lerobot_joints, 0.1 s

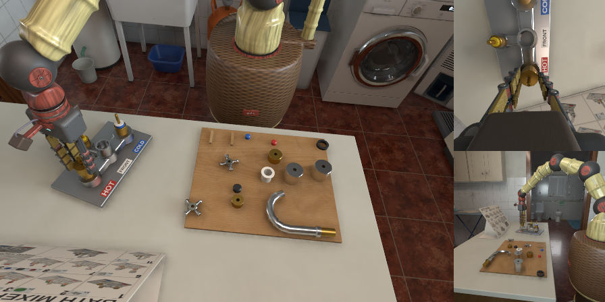R joints 38 31 27 66 -1 53 162, 586 -440 109, 2 -4 -100, 34 94 -3, 38. Torso joints 205. Camera 952 -96 686, -60 1 -80, -5 100 5
{"j1.pos": 38.0, "j2.pos": 31.0, "j3.pos": 27.1, "j4.pos": 66.4, "j5.pos": -1.4, "j6.pos": 52.6, "j7.pos": 162.4, "grip.pos": 29, "t1.pos": 204.9}

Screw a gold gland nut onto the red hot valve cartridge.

{"j1.pos": 38.0, "j2.pos": 31.1, "j3.pos": 27.2, "j4.pos": 66.4, "j5.pos": -1.3, "j6.pos": 52.6, "j7.pos": 168.1, "grip.pos": 40, "t1.pos": 204.8}
